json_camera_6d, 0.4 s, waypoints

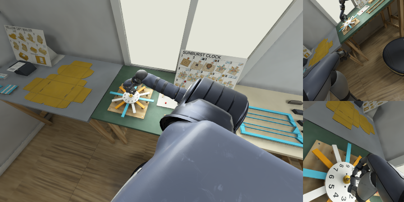R -150 -57 798, 0 57 82, -85 -44 30, 1, tips 18 34 106, 18 57 108, 7 45 63, -10 43 56, -22 42 51. L -424 478 236, 0 57 82, -27 79 -55, 96, tips 15 29 113, 21 -122 113, 4 -123 115, -12 -123 111, -29 -118 91. Base. Head -54 55. Camera 699, 0 -57 -82
{"right": {"position": [-0.150, -0.057, 0.798], "rotation": [-0.530, 0.694, -0.487, -0.848, -0.437, 0.301], "gripper": 0.001, "thumb": [0.018, 0.034, 0.106], "index": [0.018, 0.057, 0.108], "middle": [0.007, 0.045, 0.063], "ring": [-0.010, 0.043, 0.056], "little": [-0.022, 0.042, 0.051]}, "left": {"position": [-0.424, 0.478, 0.236], "rotation": [0.962, 0.221, -0.157, -0.271, 0.789, -0.552], "gripper": 0.096, "thumb": [0.015, 0.029, 0.113], "index": [0.021, -0.122, 0.113], "middle": [0.004, -0.123, 0.115], "ring": [-0.012, -0.123, 0.111], "little": [-0.029, -0.118, 0.091]}, "base": [0.000, 0.000, 0.000], "head": [-0.939, 0.960]}

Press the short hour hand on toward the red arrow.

{"right": {"position": [-0.149, -0.053, 0.803], "rotation": [-0.523, 0.697, -0.490, -0.852, -0.430, 0.298], "gripper": 0.000, "thumb": [0.020, 0.048, 0.099], "index": [0.022, 0.044, 0.100], "middle": [0.007, 0.045, 0.063], "ring": [-0.010, 0.043, 0.056], "little": [-0.021, 0.042, 0.051]}, "left": {"position": [-0.424, 0.478, 0.236], "rotation": [0.962, 0.221, -0.157, -0.271, 0.789, -0.552], "gripper": 0.096, "thumb": [0.015, 0.029, 0.113], "index": [0.021, -0.122, 0.113], "middle": [0.004, -0.123, 0.114], "ring": [-0.012, -0.123, 0.111], "little": [-0.029, -0.120, 0.090]}, "base": [0.000, 0.000, 0.000], "head": [-0.937, 0.959]}
